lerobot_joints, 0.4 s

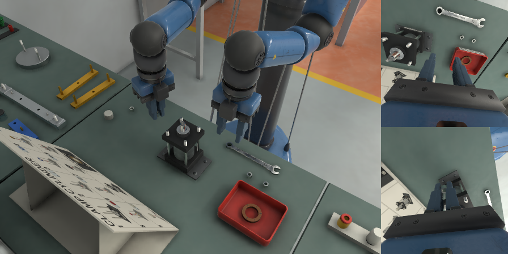R joints -20 23 81 0 -104 -52, 546 -50 990, 1 0 -100, -95 31 -1, 12. L joints -7 14 100 0 -112 11, 515 160 1023, 5 -1 -100, -6 100 -1, 39. Torso joints 827. Base. Camera 977 389 1599, -54 -41 -74, -59 80 -1
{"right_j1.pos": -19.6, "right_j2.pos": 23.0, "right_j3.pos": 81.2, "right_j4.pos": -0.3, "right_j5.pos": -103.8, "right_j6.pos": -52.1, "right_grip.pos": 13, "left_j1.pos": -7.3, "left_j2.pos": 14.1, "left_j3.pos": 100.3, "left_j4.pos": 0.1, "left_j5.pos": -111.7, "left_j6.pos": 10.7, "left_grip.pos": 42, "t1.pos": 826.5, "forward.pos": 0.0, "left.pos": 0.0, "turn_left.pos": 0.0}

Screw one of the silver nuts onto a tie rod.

{"right_j1.pos": -26.9, "right_j2.pos": 23.2, "right_j3.pos": 83.8, "right_j4.pos": 0.2, "right_j5.pos": -107.0, "right_j6.pos": -69.6, "right_grip.pos": 0, "left_j1.pos": 1.3, "left_j2.pos": 9.7, "left_j3.pos": 91.1, "left_j4.pos": -0.3, "left_j5.pos": -100.1, "left_j6.pos": 4.3, "left_grip.pos": 28, "t1.pos": 826.5, "forward.pos": -0.1, "left.pos": 0.0, "turn_left.pos": 0.0}
